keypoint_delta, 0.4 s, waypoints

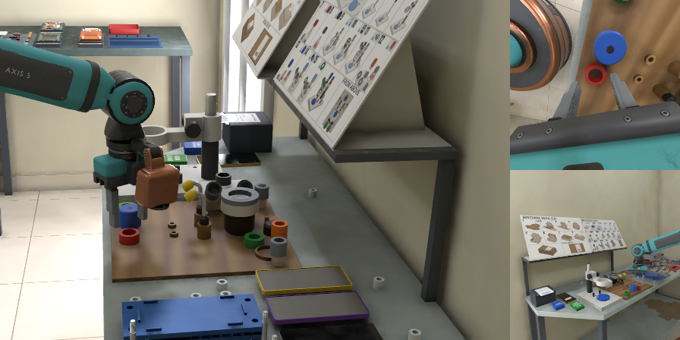R -209 578 1273, 1 100 0, 76 0 65, 49. Camera 637, 1 35 94, 100 -4 0

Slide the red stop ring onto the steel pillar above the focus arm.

R499536502500501501500501500
